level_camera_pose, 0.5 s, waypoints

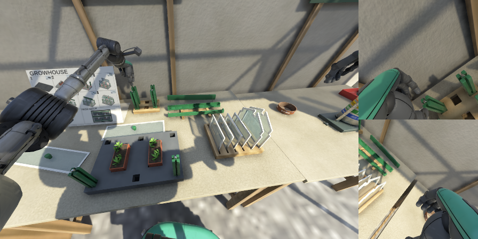R 489 181 324, 1 100 0, -23 0 97, 64, tips 15 7 124, 21 86 126, 4 86 125, -13 86 122, -27 89 109. L -269 312 630, 0 100 -1, 11 -1 -99, 19, tips 15 -23 124, 15 -71 126, 6 -44 74, -10 -40 66, -21 -39 59. Base. Head 7 37. Camera 492, -1 70 72, 100 2 0
R622545331501600500477500597064t500500500i500500500m500500500r500500500l500500500 L433578407500600499511499401019t500500500i500500500m500500500r500500500l500500500 B500500500 E500500

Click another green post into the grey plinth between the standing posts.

Ri500501500l500499500 L431579409499600500513500401019i500501500r500500499
